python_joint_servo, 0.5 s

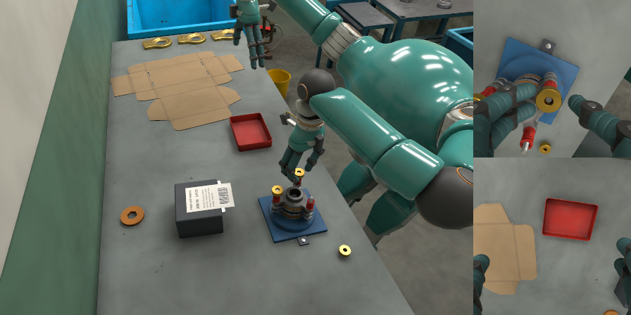R joints 150 87 -84 107 126 -109 -33, 400 -259 272, 0 0 -100, 0 100 0, 126, tips 0 -75 146, 12 74 147, -12 74 147. L joints 123 61 -69 117 -71 95 -84, 413 92 122, 1 0 -100, -98 -18 -1, 33, tips 0 25 146, 12 -25 147, -12 -24 147. Torso joints 386. Base. Camera 772 549 715, -27 -66 -70, -92 40 -1
right.servo_j([2.616, 1.526, -1.470, 1.876, 2.194, -1.907, -0.572])
right.gripper.move(0.126)
right.move_thumb(0.000, -0.075, 0.146)
right.move_index(0.012, 0.074, 0.147)
right.move_middle(-0.012, 0.074, 0.147)
left.servo_j([2.147, 1.062, -1.203, 2.040, -1.242, 1.661, -1.469])
left.gripper.move(0.033)
left.move_thumb(0.000, 0.025, 0.146)
left.move_index(0.012, -0.025, 0.147)
left.move_middle(-0.012, -0.024, 0.147)
torso.move(0.386)
base.move(0.000, 0.000, 0.000)

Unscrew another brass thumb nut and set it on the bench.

left.servo_j([2.060, 1.035, -1.092, 2.033, -1.276, 1.738, -2.601])
left.gripper.move(0.021)
left.move_thumb(0.000, 0.019, 0.146)
left.move_index(0.012, -0.019, 0.147)
left.move_middle(-0.012, -0.019, 0.147)
